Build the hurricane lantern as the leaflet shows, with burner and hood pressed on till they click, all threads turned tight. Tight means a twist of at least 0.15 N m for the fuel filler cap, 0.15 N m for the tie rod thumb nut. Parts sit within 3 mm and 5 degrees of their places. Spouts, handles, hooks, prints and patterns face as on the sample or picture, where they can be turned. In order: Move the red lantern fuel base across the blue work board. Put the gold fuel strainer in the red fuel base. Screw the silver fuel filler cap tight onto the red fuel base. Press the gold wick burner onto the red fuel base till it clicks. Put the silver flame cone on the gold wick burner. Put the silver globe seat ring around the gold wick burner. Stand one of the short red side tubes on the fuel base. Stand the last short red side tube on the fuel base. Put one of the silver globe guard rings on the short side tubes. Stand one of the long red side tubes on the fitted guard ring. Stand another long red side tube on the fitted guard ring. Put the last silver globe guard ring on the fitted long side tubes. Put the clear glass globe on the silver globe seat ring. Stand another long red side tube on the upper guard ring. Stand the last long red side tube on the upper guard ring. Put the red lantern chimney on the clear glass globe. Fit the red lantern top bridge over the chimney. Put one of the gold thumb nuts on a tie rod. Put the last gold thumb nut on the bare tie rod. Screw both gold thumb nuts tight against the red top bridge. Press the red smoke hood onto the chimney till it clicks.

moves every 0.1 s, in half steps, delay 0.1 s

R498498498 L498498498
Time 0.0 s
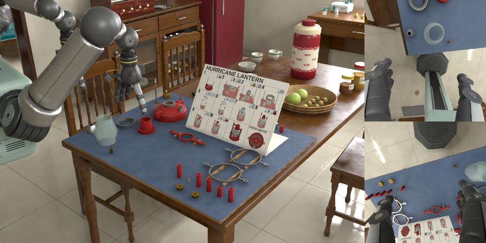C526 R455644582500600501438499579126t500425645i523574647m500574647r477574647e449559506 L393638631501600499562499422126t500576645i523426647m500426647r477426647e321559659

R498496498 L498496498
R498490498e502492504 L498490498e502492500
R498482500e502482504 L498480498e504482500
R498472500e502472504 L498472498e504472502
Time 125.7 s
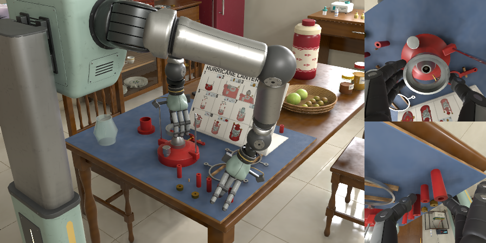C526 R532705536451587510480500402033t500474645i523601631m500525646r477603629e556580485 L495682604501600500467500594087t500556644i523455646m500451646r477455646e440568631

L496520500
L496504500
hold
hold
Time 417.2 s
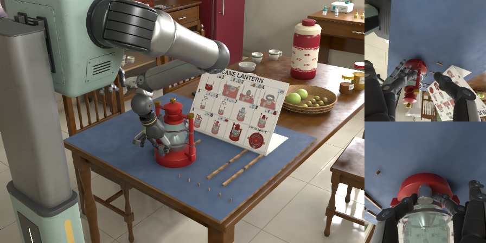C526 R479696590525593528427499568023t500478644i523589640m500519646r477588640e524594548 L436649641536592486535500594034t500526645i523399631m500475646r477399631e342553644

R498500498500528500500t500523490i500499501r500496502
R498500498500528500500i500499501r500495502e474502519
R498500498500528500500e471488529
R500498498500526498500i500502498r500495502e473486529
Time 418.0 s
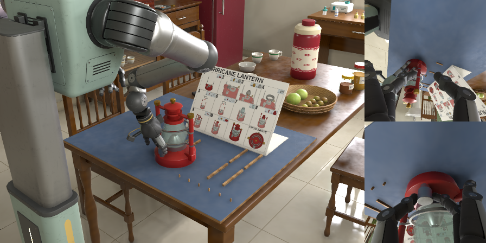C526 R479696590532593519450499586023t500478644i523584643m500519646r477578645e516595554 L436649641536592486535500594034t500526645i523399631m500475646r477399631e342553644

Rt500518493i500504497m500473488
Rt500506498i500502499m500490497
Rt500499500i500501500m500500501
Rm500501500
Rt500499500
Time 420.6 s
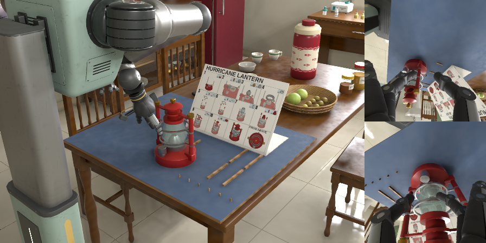C526 R474669587532593520450499587044t500468644i523596635m500530646r477601631e510562568 L436649641536592486535500593034t500526645i523399631m500475646r477399631e342553644

R502448496e484426510
R500474498e492464504
Re496492502
hold
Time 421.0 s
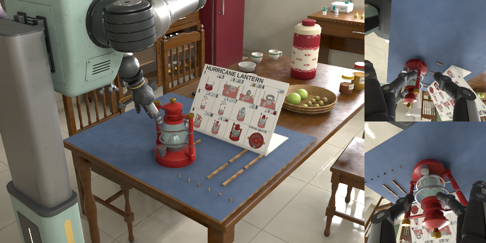C526 R473662587532593519450499587044t500468644i523596635m500530646r477601631e508552569 L436649641536592486535500594034t500526645i523399631m500475646r477399631e342554644

hold
R506488494500498500500 L504504478504514506500t500502500m500498500
R514478488500492500500e510470492 L509512454508530512500t500505500m500495500
R536480477500476500500e536462479 L517522432512546520500e593482540
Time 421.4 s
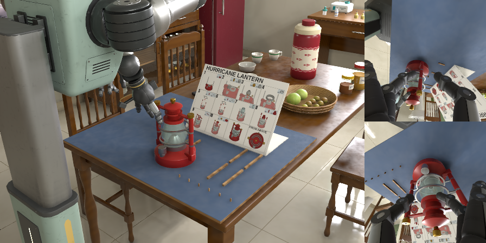C526 R474660587531593520449499586044t500468644i523596635m500530646r477601631e509551568 L436650638532594486542499591035t500527645i523399631m500474646r477399631e344553645

R559486463500460500500e571468457 L522528416516558524500
R579488454500450500500e603470430 L526528412522560522500
R589486448500442502500e628472395 L522530408524560522500
R581484450500444502500e631478371 L520526418522554516500
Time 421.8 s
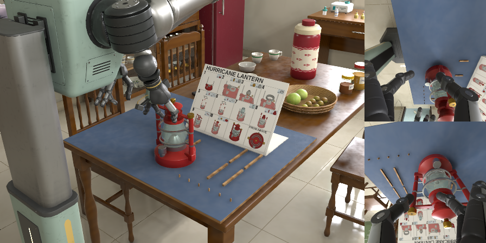C526 R488657580524593529424499565044t500468644i523596635m500530646r477601631e523543559 L440657621510599490576499565043t500531645i523399631m500470646r477399631e370550653

R571486453500448500500e619484352 L517524428522550512500
R563488457500452500500t500500501e599490340 L517522438522544510500e634524479
R563486461500452500500 L525524444520544508500
R567486461500452500500 L537526451522546504500
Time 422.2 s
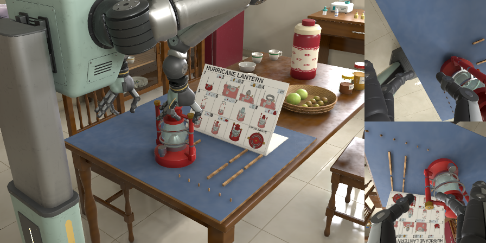C526 R504654570511593536405499532044t500468645i523596635m500530646r477601631e548539528 L445663606499600505595499532043t500531645i523399631m500470646r477399631e403552652

R571488457500450500500 L545528453524546504500
R579488454500444500500 L555532453526550503500
R583486452502440500500 L565538451528556499500
R579486456502442500500e487532360 L569540451530560495500e608548402
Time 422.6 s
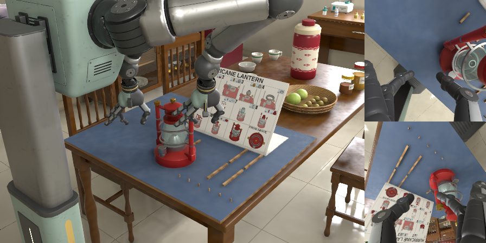C526 R523651559494592538401499487044t500468645i523596635m500530646r477601631e557541478 L458671595503596527599500490043t500531645i523399631m500470646r477399631e439561633

R571486459500446498500e484542392 L569542451530562493500e592552398
R557488467500456498500e485534434 L561538457526556491500
R538490479500468498500e491522466 L549530467520546488500
R520494490498482498500e498510488 L530526481514532490500
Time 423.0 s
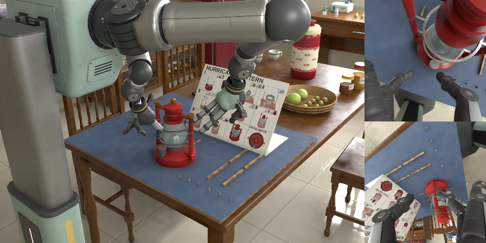C526 R536649552484592535410500457044t500468645i523596635m500530646r477601631e554547462 L472679587521589540588500453043t500531645i523399631m500470646r477399631e453569617

R504498496 L514526490508518494500
R498498500500500500500 L506520494
hold
L498498498500500498500
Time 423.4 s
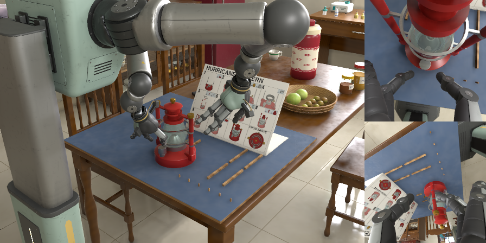C526 R538649551482592534412500453044t500468645i523596635m500530646r477601631e553549460 L476684585529586541582500443043t500531645i523399631m500470646r477399631e457574609

hold
hold
hold
L496500502
R494498502 L492500504
